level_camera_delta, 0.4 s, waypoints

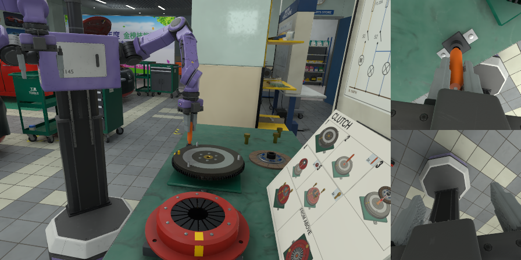R -495 92 829, 0 100 0, -82 0 -57, 94. L -11 308 986, 1 100 0, -82 1 -57, 19. Base. Camera 401, 1 30 95, 100 -4 0

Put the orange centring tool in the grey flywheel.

R500500500 L499428500500500501481 B500500500
